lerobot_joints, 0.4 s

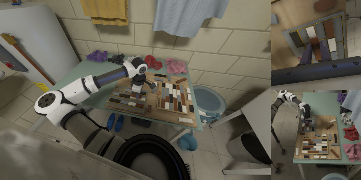R joints -83 92 81 128 82 95 43, 596 120 849, 0 0 -100, -100 -2 0, 22. Torso joints 532. Base. Camera 244 24 1321, 62 20 -76, 31 -95 0
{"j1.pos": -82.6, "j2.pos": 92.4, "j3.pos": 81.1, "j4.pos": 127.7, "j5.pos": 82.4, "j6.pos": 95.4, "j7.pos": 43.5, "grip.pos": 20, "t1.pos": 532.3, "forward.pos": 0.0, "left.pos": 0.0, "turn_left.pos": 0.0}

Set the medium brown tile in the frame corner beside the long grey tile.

{"j1.pos": -86.3, "j2.pos": 91.5, "j3.pos": 82.2, "j4.pos": 115.4, "j5.pos": 85.4, "j6.pos": 96.5, "j7.pos": 57.2, "grip.pos": 0, "t1.pos": 531.3, "forward.pos": -0.1, "left.pos": -0.1, "turn_left.pos": 0.0}
